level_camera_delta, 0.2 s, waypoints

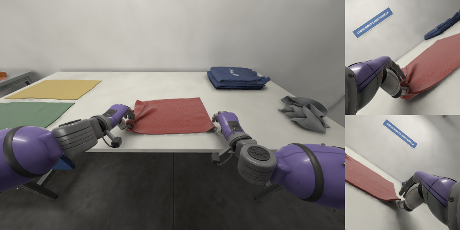R 181 338 343, 0 74 67, 0 -67 74, 16, tips 15 31 125, 21 62 125, 4 62 126, -12 62 121. L -179 334 356, 9 88 47, -15 48 -86, 24, tips 15 -27 124, 21 -66 126, 4 -66 125, -12 -65 122. Base. Head 0 40. Camera 1168, 0 64 77, 100 0 0

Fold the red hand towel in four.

R501499497500500500504t500497500i500503500m500503500r500504500 L499498501497500501504t500504500i500496500m500496500r500494500 B500500500
